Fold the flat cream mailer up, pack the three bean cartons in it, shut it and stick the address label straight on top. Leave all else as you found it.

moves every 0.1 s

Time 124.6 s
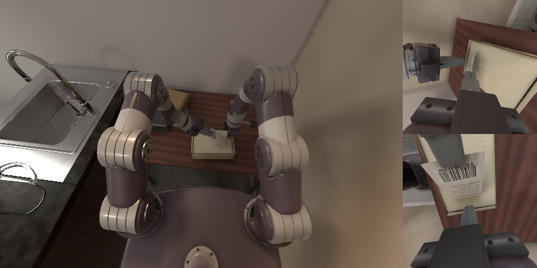C557 R539680361500600500500500600000e543563326 L514671361580561500439580500000e465574332 E503557

R491500499 L485517499501499493500
R491500499 L487518499500499493500
R491501499 L489518499500500492500
R491501499 L492518499500500492500
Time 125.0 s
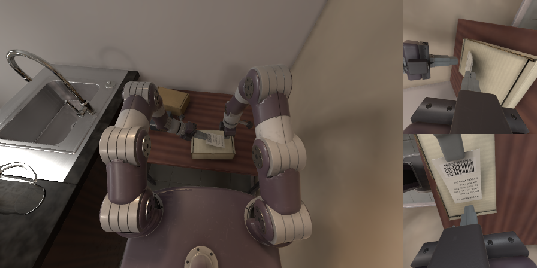C557 R536680361500600500500500600000e541563326 L509678361585552500448585500000e458586337 E503557

R491500498 L494517499500500492500
R490501498 L496514498500500493500
R484511499 L498507498
R480520499
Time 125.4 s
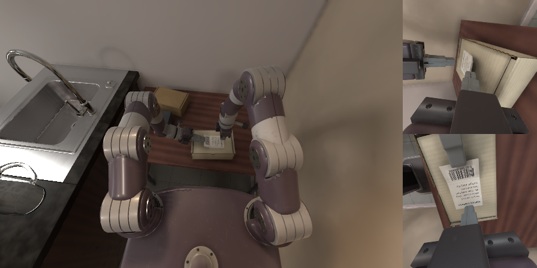C557 R530683360500600500500500600000e537565326 L506685361591542500458591500000e454596340 E503557

R487521499
R496517499
R500509499
hold
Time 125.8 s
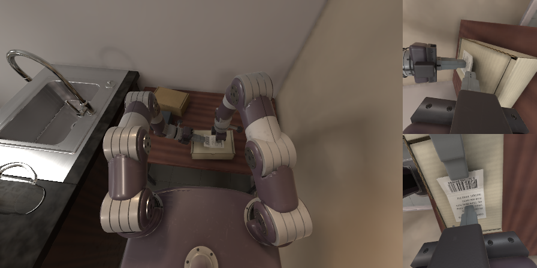C557 R526689361500600500500500600000e534571329 L506686361590543500457590500000e454596340 E503557

hold
L501500499500500500514
hold
hold
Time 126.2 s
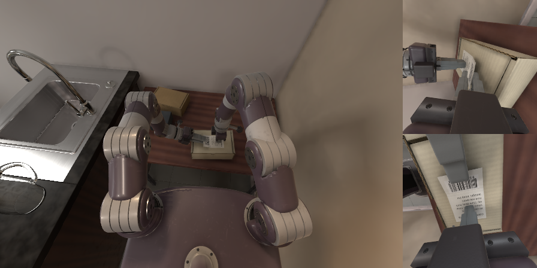C557 R526689361500600500500500600000e534571329 L507686361590543500457590500014e455596340 E503557

hold
L496498500
L490497500
L486496500
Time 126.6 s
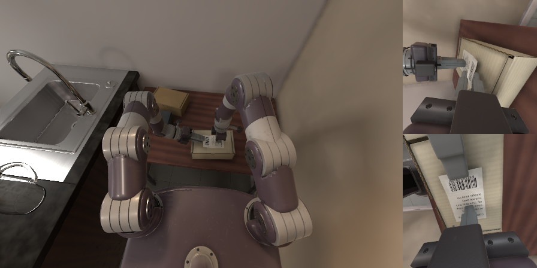C557 R526689361500600500500500600000e534571329 L504685361590543500457590500014e453595340 E503557

L485496500
R498499499 L483494498500500500508
R492493499 L481489496
R485491499 L479486494500500500509
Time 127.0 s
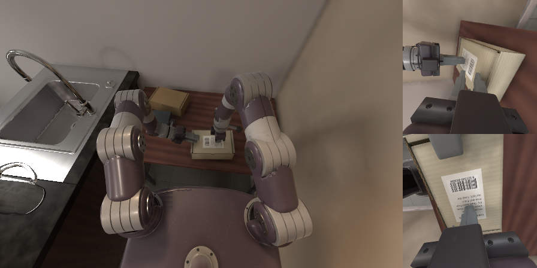C557 R525689360500600500500500600000e533570328 L498683361590543500457590500022e447593338 E503557

R478495499 L479484493
R481503499 L480484493500500500509
R491508499 L480484493
R496504499 L485488495499501500500
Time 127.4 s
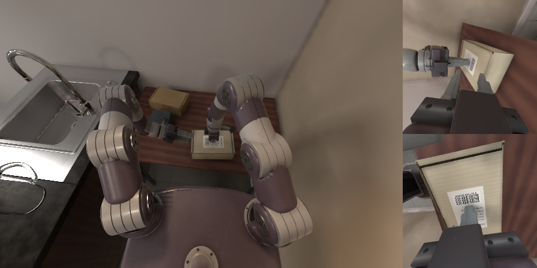C557 R518689361501600500500500600000e529572328 L487676358590543501457590500040e440586335 E503557

R493494499 L494494498
R486491499
R479496499
R480503499
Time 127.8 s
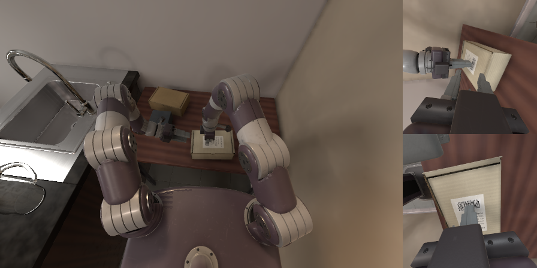C557 R511687360501600500500500600000e525571326 L485674357590543500457590500040e439585334 E503557

R490508500
R499508499
R502503499500500501500
hold
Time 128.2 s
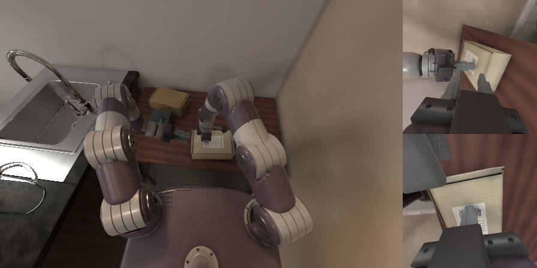C557 R508690361500600500500500600000e523574327 L485674358590543500457590500040e439585335 E503557

hold
R506486499 L496494498500500500507
R513469499500500500529 L491488497500500500515
R531465499 L490486496
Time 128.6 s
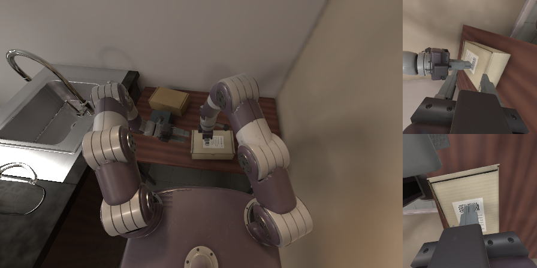C557 R511683360500600500500500600015e526568324 L483672357590543500457590499055e437583333 E503557

R550470498500500500539 L490486495501500500507
R559475498 L490486496
R561476499500500500526 L490487497500500500508
R561476499 L490487497
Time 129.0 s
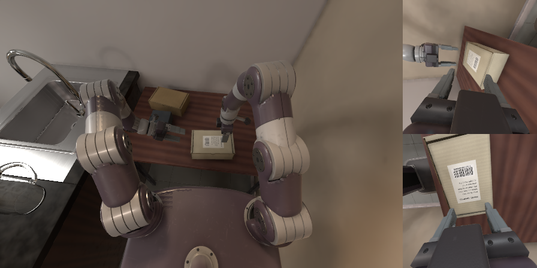C557 R534671361499600501500499600080e542557321 L478666356590543501457590500070e434578331 E503557

R557478499 L490488497
R536485499 L494492497
R512495498
hold
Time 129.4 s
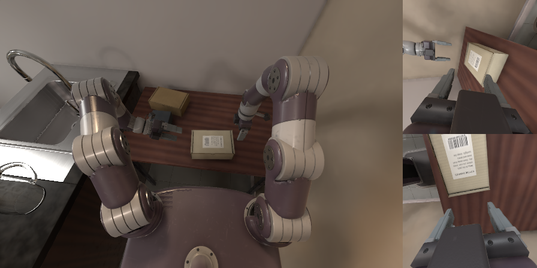C557 R549665361499600501500499600080e551553318 L475663355590543501457590500070e432576329 E503557

hold
R501499499500500499500 L500499499
R501499499
hold
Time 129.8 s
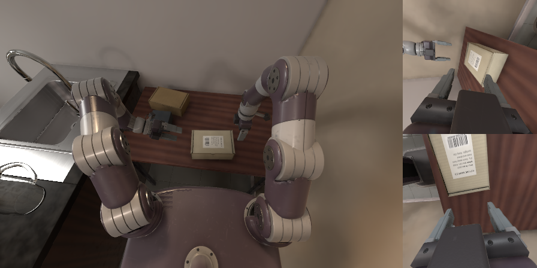C557 R550666360500600500500500600080e551553318 L475663355591542500458591500070e432576329 E503557

hold
hold
hold
hold
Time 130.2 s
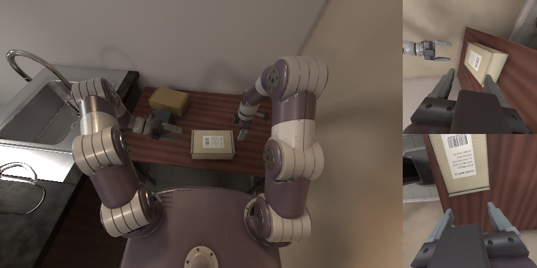C557 R550666361500600500500500600080e551553318 L475663355591542500458591500070e432576329 E503557

hold
hold
hold
hold
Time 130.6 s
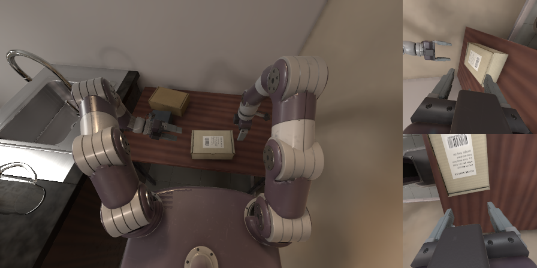C557 R550666361500600500500500600080e551553318 L475663355591542500458591500070e432576329 E503557

done
